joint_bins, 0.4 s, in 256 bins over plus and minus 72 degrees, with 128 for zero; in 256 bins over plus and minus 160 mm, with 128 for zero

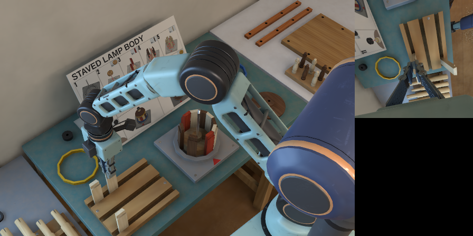R joints -26 37 2 98 -2 44 -64, 483 242 929, 0 0 -100, -100 -6 0, 9. Torso joints 394. Base. Camera -162 518 2028, 48 -39 -78, -62 -78 1

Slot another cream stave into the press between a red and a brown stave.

128 125 128 128 128 131 129 0 128 128 128 128
